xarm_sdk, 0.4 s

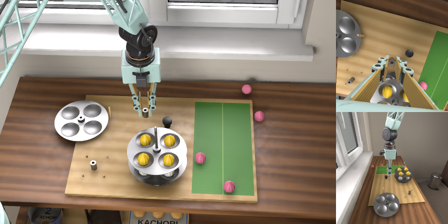R 569 -439 131, 1 -1 -100, 11 -99 1, 18. Base. Camera -663 -647 1509, 66 7 -75, 8 -100 -2
arm.set_servo_cartesian([569.3, -438.8, 131.1, 179.6, -0.7, 6.4])
arm.set_gripper_position(89)
base.move(0.0, 0.0, 0.0)

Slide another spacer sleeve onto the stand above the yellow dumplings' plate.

arm.set_servo_cartesian([512.4, -458.7, 212.8, 180.1, 0.1, 6.4])
arm.set_gripper_position(48)
base.move(0.0, 0.1, 0.0)
